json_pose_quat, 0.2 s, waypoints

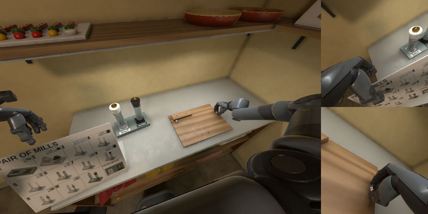R 531 -612 30, 1 -1 -100, 99 -17 1, 18, tips 17 29 123, 25 65 124, 6 62 125, -13 41 59. L 433 356 337, -34 -9 -94, -90 -26 35, 59, tips 17 -9 124, 27 -85 125, 6 -85 125, -16 -85 121. Base. Head -16 47. Camera 127 -22 684, 66 -19 -73, -28 -96 0
{"right": {"position": [0.531, -0.612, 0.030], "rotation": [0.006, 0.764, 0.645, 0.002], "gripper": 0.018, "thumb": [0.017, 0.029, 0.123], "index": [0.025, 0.065, 0.124], "middle": [0.006, 0.062, 0.125], "ring": [-0.013, 0.041, 0.059]}, "left": {"position": [0.433, 0.356, 0.337], "rotation": [0.138, 0.786, -0.592, -0.111], "gripper": 0.059, "thumb": [0.017, -0.009, 0.124], "index": [0.027, -0.085, 0.125], "middle": [0.006, -0.085, 0.125], "ring": [-0.016, -0.085, 0.121]}, "base": [0.000, 0.000, 0.000], "head": [-0.280, 0.820]}

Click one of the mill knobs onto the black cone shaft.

{"right": {"gripper": 0.002, "thumb": [0.018, 0.038, 0.121], "index": [0.025, 0.060, 0.123], "middle": [0.006, 0.058, 0.123], "ring": [-0.013, 0.042, 0.058]}, "left": {"gripper": 0.060}}
